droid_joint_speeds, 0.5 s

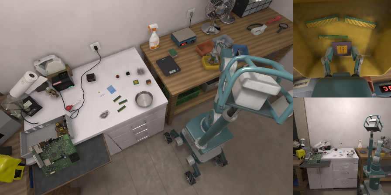R joints 35 44 71 1 64 -13, 527 -358 17, 0 1 -100, 38 92 1, 43. Base. Camera -166 584 1161, 47 -17 -87, -43 -90 -6

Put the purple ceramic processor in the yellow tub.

[-0.01, 0.01, 0.01, -0.01, -0.03, 0.01, 0.23, 0.000, 0.000, 0.000]
